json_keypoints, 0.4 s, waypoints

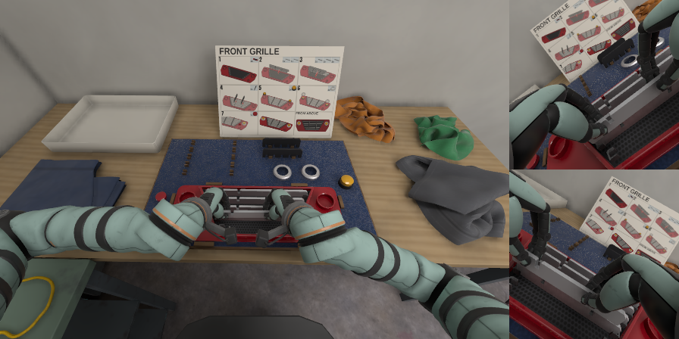R 396 -31 86, 11 34 -94, 99 -1 11, 1, tips 12 33 104, 17 47 105, 3 47 106. L 397 70 86, 8 -22 -97, -100 1 -8, 1, tips 13 -33 105, 18 -46 105, 3 -46 106. Base. Head 0 41. Camera 165 0 540, 63 0 -78, 0 -100 0
{"right": {"points": [382.9, -71.1, 198.5, 385.4, -30.5, 85.1, 406.4, -30.7, 87.5], "thumb": [12.4, 33.0, 104.4], "index": [17.1, 46.9, 105.2], "middle": [3.3, 46.7, 105.6]}, "left": {"points": [387.8, 96.9, 202.9, 386.6, 70.3, 85.4, 407.6, 70.0, 87.1], "thumb": [13.0, -32.7, 104.8], "index": [17.7, -46.4, 105.0], "middle": [3.4, -46.3, 105.8]}, "base": [0.0, 0.0, 0.000], "head": [-0.001, 0.722]}

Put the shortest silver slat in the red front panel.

{"right": {"points": [369.6, -78.7, 180.1, 371.6, -38.7, 66.6, 391.4, -38.9, 68.6], "thumb": [14.4, 47.5, 98.8], "index": [16.8, 38.9, 102.3], "middle": [3.6, 41.3, 103.3]}, "left": {"points": [374.6, 88.7, 184.9, 373.2, 62.1, 67.5, 393.1, 61.9, 69.0], "thumb": [14.7, -47.8, 99.2], "index": [17.1, -38.7, 101.9], "middle": [3.8, -40.6, 103.1]}}
